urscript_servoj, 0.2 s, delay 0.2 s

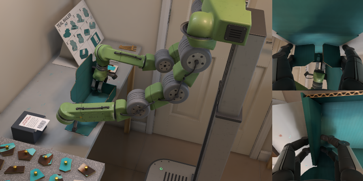R joints -17 8 30 65 33 -120 -30, 558 -86 27, 14 -10 -99, 7 99 -9, 16, tips 19 -17 144, 18 15 144, -18 13 144, -18 -17 145. L joints 15 16 27 39 92 -123 -155, 541 125 27, -4 -79 -61, 100 -6 0, 126, tips 18 76 146, 18 -76 145, -18 -76 146, -18 76 146. Torso joints 732. Base. Camera 62 1290 1135, 16 -78 -61, -96 -26 7
servoj([-0.2967, 0.1442, 0.5205, 1.1356, 0.5792, -2.0906, -0.5237]) # right
rq_move(223) # right
set_thumb([0.019, -0.017, 0.144]) # right
set_index([0.018, 0.015, 0.144]) # right
set_middle([-0.018, 0.013, 0.144]) # right
set_ring([-0.018, -0.017, 0.145]) # right
servoj([0.2600, 0.2843, 0.4698, 0.6857, 1.6112, -2.1522, -2.6965]) # left
rq_move(0) # left
set_thumb([0.018, 0.076, 0.146]) # left
set_index([0.018, -0.076, 0.145]) # left
set_middle([-0.018, -0.076, 0.146]) # left
set_ring([-0.018, 0.076, 0.146]) # left
set_torso([0.732])
set_base([0.000, 0.000, 0.0000])

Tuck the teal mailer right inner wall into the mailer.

servoj([-0.3025, 0.1656, 0.5090, 1.1069, 0.5713, -2.0947, -0.5173]) # right
rq_move(255) # right
set_thumb([0.019, -0.006, 0.142]) # right
set_index([0.018, 0.002, 0.141]) # right
set_middle([-0.018, -0.001, 0.139]) # right
set_ring([-0.018, 0.001, 0.139]) # right
servoj([0.2585, 0.2879, 0.4670, 0.6829, 1.6096, -2.1510, -2.6975]) # left
set_thumb([0.018, 0.076, 0.145]) # left
set_index([0.018, -0.075, 0.145]) # left
set_middle([-0.018, -0.071, 0.147]) # left
set_ring([-0.018, 0.071, 0.147]) # left
set_base([0.000, 0.000, 0.0004])
